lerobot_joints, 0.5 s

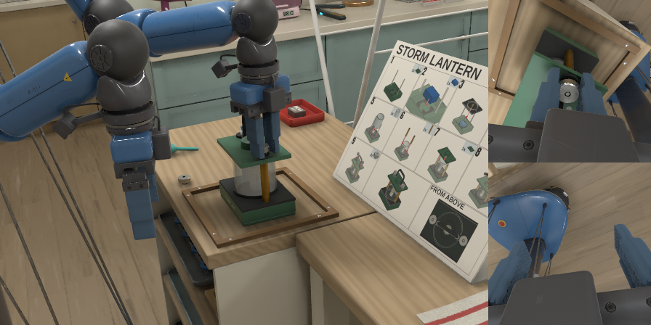R joints 27 -13 128 0 -114 -27, 312 -334 160, 1 0 -100, 0 -100 0, 94. L joints -38 31 68 0 -99 -20, 505 -115 144, 1 0 -100, -85 -53 -1, 23. Torso joints 841. Base. Camera 403 -1068 539, 6 91 -40, 99 -10 -8
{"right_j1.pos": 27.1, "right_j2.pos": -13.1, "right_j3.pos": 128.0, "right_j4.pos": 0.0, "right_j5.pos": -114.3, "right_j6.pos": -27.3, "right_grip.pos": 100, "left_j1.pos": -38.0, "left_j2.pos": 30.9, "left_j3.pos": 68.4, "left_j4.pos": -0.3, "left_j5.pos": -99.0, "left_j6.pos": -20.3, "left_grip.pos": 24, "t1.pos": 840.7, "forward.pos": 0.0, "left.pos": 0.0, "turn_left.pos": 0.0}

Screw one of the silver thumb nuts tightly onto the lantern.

{"right_j1.pos": 27.3, "right_j2.pos": -13.1, "right_j3.pos": 128.0, "right_j4.pos": 0.1, "right_j5.pos": -114.3, "right_j6.pos": -27.4, "right_grip.pos": 100, "left_j1.pos": -38.7, "left_j2.pos": 29.6, "left_j3.pos": 70.5, "left_j4.pos": -0.2, "left_j5.pos": -99.8, "left_j6.pos": -85.0, "left_grip.pos": 14, "t1.pos": 840.7, "forward.pos": 0.0, "left.pos": -0.2, "turn_left.pos": 0.0}
